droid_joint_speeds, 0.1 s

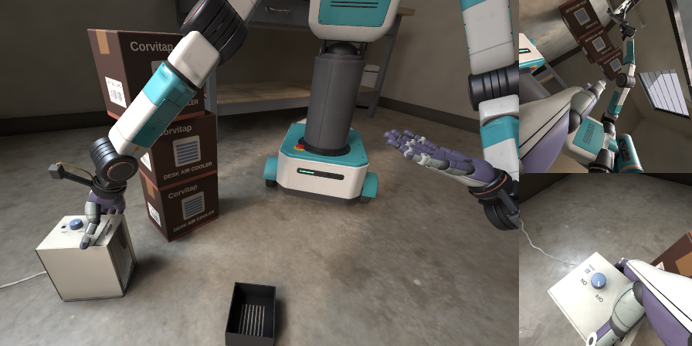R joints 81 6 127 38 61 24 -61, 596 -506 146, 53 -5 -84, -68 -61 -39, 93, tips 15 -34 107, 21 127 103, 4 128 107, -13 128 103, -31 121 81. L joints 25 31 -20 69 151 -111 77, 420 187 456, 4 -35 93, 33 89 32, 27, tips 56 -104 74, 27 -141 92, 5 -150 97, -17 -142 92, -40 -121 80. Torso joints 9. Camera 919 -44 575, -85 -19 -49, -24 97 5

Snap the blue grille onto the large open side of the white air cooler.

[-0.05, 0.05, -0.02, -0.12, -0.02, 0.03, -0.02, 0.00, 0.001, 0.021, 0.016, 0.000, -0.015, 0.010, 0.000, -0.010, 0.005, -0.001, -0.017, 0.017, 0.005, -0.012, 0.010, 0.00, 0.00, 0.00, 0.00, 0.00, 0.00, 0.00, 0.71, 0.000, 0.000, 0.000, 0.000, 0.000, 0.000, 0.000, 0.000, 0.000, 0.000, 0.000, 0.000, 0.000, 0.000, 0.000, 0.000]
